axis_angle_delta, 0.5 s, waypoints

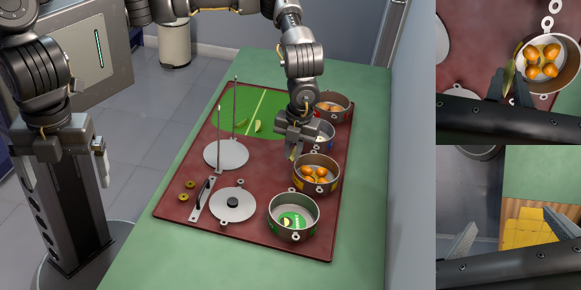R 440 -241 361, 0 0 -100, 76 65 0, 110. L 557 333 92, -1 0 -100, 97 24 -1, 17. Base. Camera 950 -485 867, -48 60 -64, 78 63 1

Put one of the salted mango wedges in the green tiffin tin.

right position: 0.0 0.0 0.0
left position: 11.3 -12.2 -0.6; rotation: 0.04 -0.04 -1.00 7.2; gripper: 1.5
base: 0.0 0.0 0.0
